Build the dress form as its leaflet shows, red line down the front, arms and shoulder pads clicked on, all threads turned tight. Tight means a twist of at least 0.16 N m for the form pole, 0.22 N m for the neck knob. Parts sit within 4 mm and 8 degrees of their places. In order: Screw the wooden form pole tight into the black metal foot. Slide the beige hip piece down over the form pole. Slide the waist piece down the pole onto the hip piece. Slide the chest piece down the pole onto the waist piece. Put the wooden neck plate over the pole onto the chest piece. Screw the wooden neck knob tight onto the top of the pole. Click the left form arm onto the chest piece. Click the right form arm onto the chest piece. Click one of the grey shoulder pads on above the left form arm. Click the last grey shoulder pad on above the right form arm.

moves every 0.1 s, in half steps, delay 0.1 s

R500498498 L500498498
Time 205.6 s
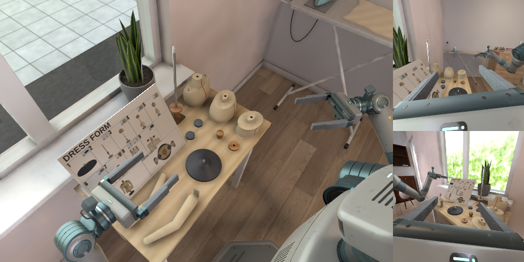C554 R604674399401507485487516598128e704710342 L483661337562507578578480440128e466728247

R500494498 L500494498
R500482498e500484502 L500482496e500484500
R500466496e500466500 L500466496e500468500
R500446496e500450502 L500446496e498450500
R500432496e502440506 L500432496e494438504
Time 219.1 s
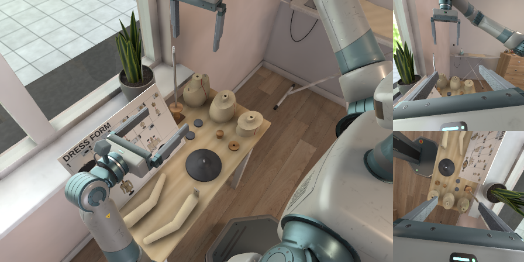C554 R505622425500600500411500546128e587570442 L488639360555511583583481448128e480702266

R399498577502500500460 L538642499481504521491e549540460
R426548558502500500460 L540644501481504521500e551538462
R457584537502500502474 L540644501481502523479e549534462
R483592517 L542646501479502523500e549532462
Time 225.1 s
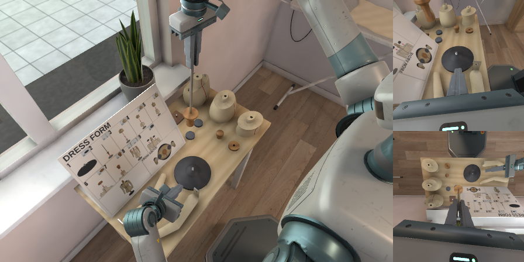C554 R504631405499600501433500426010e579577442 L496722346535567566588500453000e504714232

R510506368500406500500e439504468
R512516368500408498500e435510466
R512526374500410498500e431518466
R510538392500416498500e435528470
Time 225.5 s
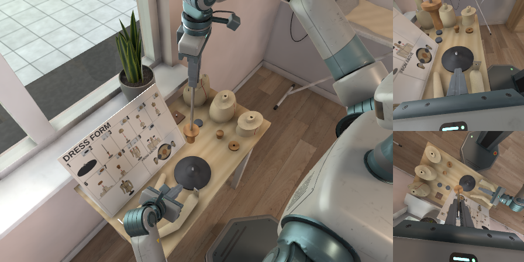C554 R506632385499600501478501402010e571577438 L496722346535567566588500453000e504714232

R509548414500424500500e445534478
R506552442500438500500
R507554466500452500500
R505550482500468500500
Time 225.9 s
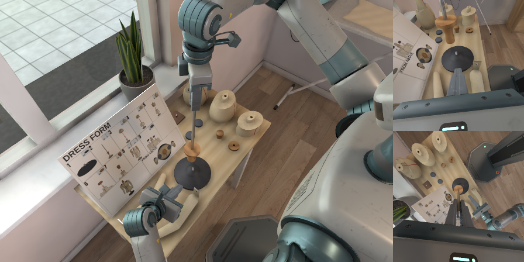C554 R507639370499600501521501402010e562581434 L496722346535567566588500453000e504714233

R504544492
R504530496
hold
hold
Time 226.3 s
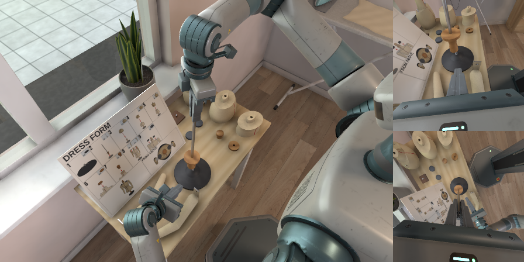C554 R507647368499600501534501406010e559587434 L496722346535567566588500453000e504714233

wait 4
R504498502
hold
hold
hold
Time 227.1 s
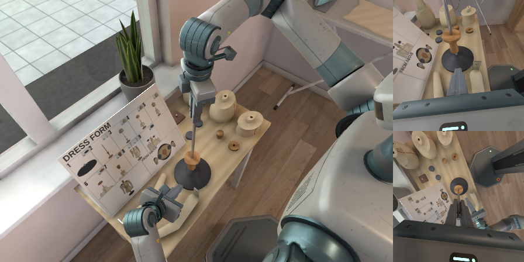C554 R507648368499600501534501406010e559587434 L496722346535567566588500453000e504714233

hold
R502502500498500498500 L510508514
R504508500498500496500 L517516529500498500500
R504514500 L527528543e525522539
R504516500 L528532549e529524543
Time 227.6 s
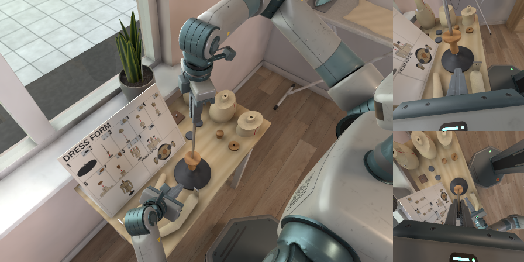C554 R507648368500600500534500406010e559588434 L497723347535567566588500453000e505715234

R502516498 L525534541
R504514498 L519530531
L511526516
R502504500 L508524510
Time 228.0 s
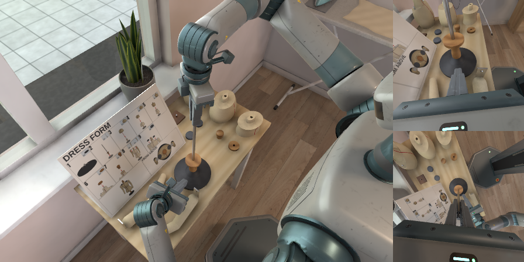C554 R507651368501600500534500406010e559590435 L500728354535567566589499454000e509718239

R502500500 L506520506
L506520504
L502514502
hold
